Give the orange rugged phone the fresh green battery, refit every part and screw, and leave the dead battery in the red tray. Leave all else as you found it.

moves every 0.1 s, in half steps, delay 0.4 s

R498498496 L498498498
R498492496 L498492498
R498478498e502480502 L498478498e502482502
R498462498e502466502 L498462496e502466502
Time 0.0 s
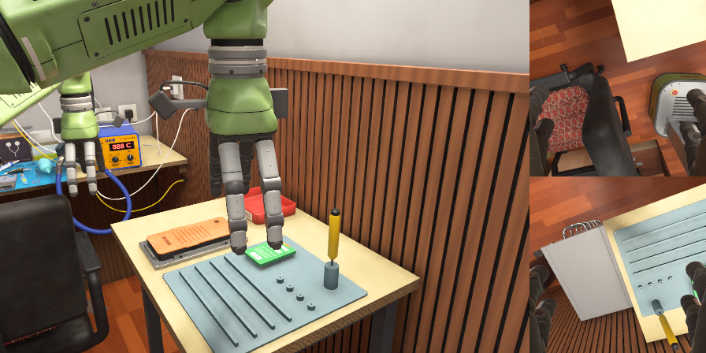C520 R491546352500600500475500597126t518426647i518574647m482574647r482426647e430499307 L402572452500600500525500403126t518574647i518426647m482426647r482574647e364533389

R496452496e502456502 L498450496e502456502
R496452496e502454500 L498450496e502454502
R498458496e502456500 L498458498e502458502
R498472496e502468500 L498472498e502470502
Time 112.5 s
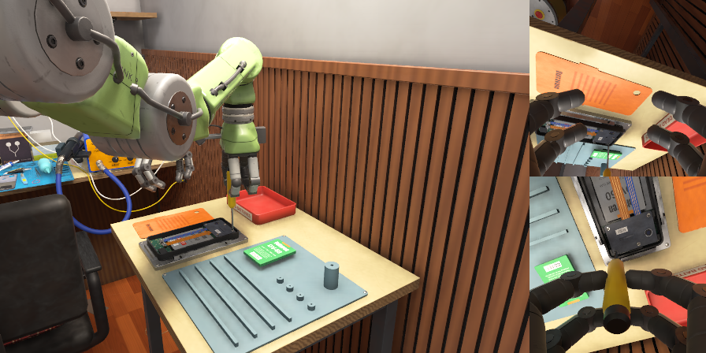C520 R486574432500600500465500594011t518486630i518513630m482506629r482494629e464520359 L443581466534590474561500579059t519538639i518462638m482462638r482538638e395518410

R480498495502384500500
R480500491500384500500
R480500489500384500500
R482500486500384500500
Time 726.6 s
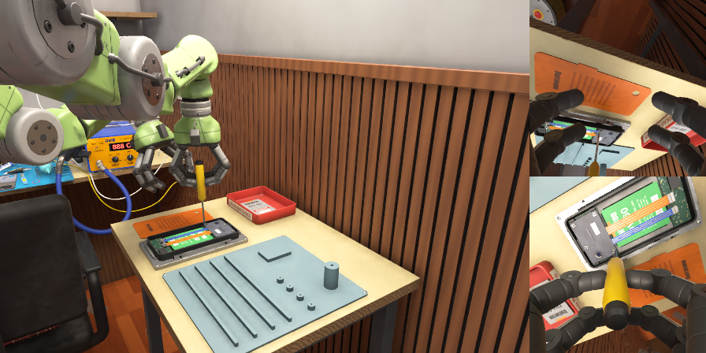C520 R464573442500600499403500477011t519486630i518513631m482506630r482494630e454511366 L443581466534590474561500579060t518538638i518462639m482461639r482538639e396538411

R501498478500384502500i506486492
R505498478500384500500i506486492
R509498478500384500500i506486492
R513498480500384500500i506486492
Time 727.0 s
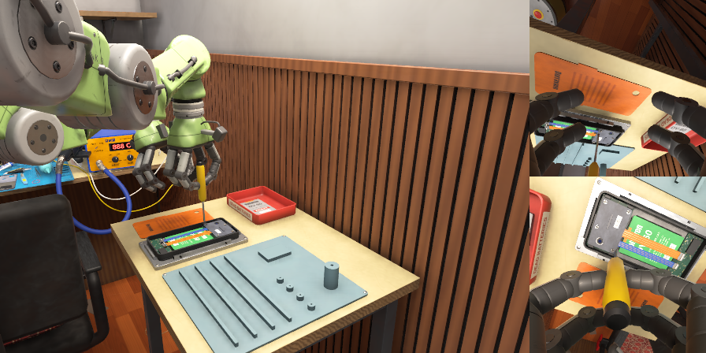C520 R462573439501600500453500412011t519486630i518513631m482506630r482494630e453513362 L443581466534590474561500579060t518538638i518462639m482461639r482538639e396538411

R514498484500384500500i506486492
R516498488500386500500i506486492
R516496492500392500500i506486492
R514496496500410500500i506486492e508478502 Le502500502
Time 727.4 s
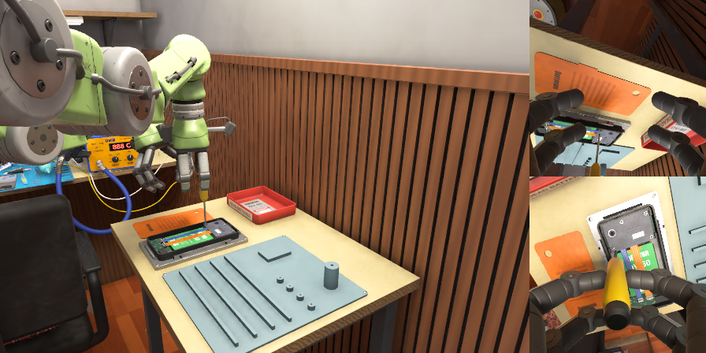C520 R463573435500600500536500407011t519486630i518513631m482506630r482494630e453514358 L443581466534590474561500579060t518538638i518462639m482461639r482538639e396538411

R510498496500434500500i506486492
R506498496500466500500i506486492
Ri506486492
Ri506486493
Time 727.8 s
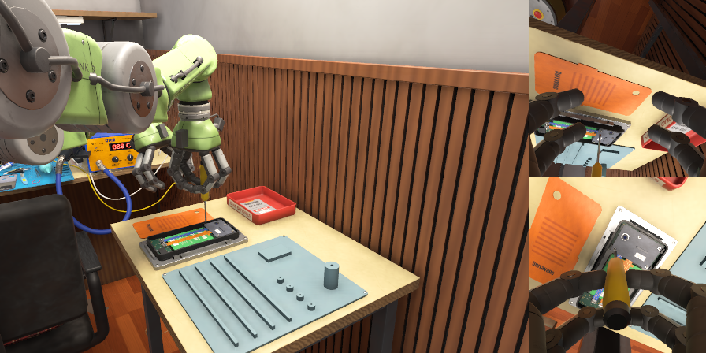C520 R467572433500600500596500471011t519486630i518513631m482506630r482494630e455511356 L443581466534590474561500579060t518538638i518462639m482461639r482538639e396538411

Ri506486493
R500498498502500500500t499509495i506486492
Ri506486492
Ri506486492
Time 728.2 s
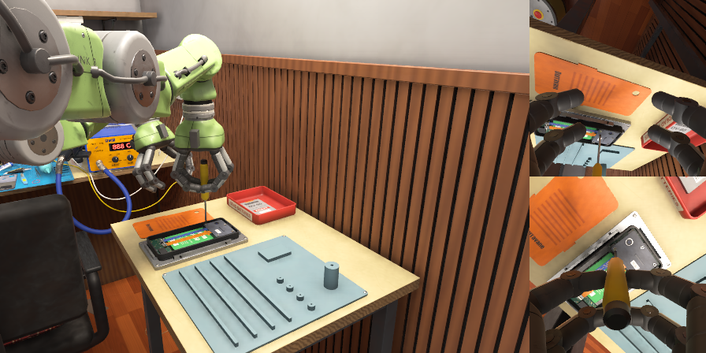C520 R468572433500600500600500493011t519486630i518513631m482506630r482494630e455510356 L443581466534590474561500579060t518538638i518462639m482461639r482538639e396538411

Ri506486492
Ri506486492
Ri506486492
Ri506486492
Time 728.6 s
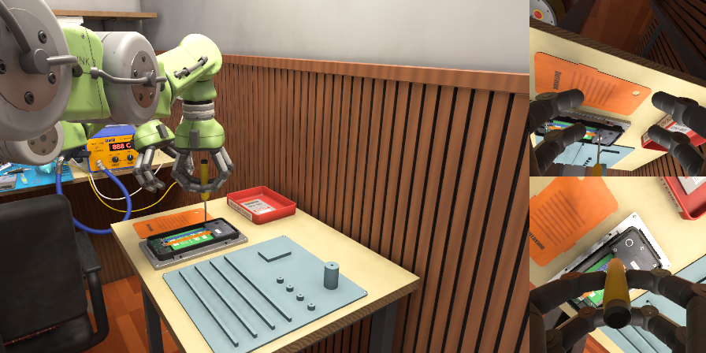C520 R468572433500600500600500493011t518486630i518513631m482506630r482494630e455510356 L443581466534590474561500579060t518538638i518462639m482461639r482538639e396538411

R498498498i505486492
R500498500i505486492
R500500502i505486492
R500500502i505486492
Ri505486492
Ri505486492
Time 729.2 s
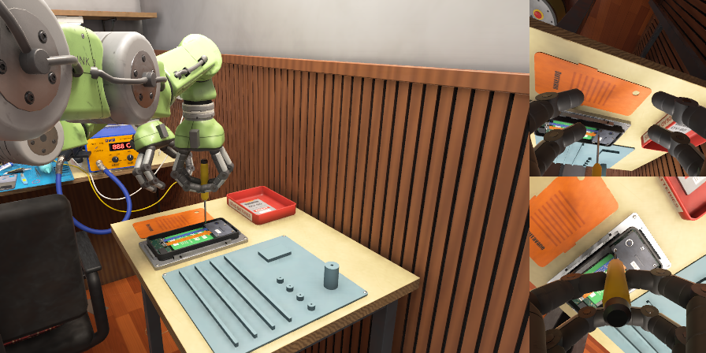C520 R468572433500600500600500493011t517486630i518513631m482506630r482494630e455510356 L443581466534590474561500579060t518538638i518462639m482461639r482538639e396538411

Ri505486492
Ri505486492
Ri505486492
Ri505486492
Ri505486492
Rt501508496i504486492
Ri504486492
